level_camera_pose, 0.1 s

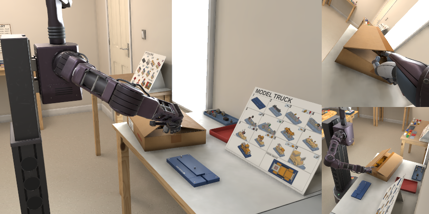R 32 503 1268, 1 97 24, 3 -24 97, 0, tips 34 70 72, 22 120 82, 5 34 54, -8 32 49, -17 31 46. Base. Camera 575, 0 28 96, 100 1 0
R508626567501597524503476597000t500500500i500500500m500500500r500500500l500500500 B500500500

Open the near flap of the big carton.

R503617566498597524494476597000i501501497m500500499
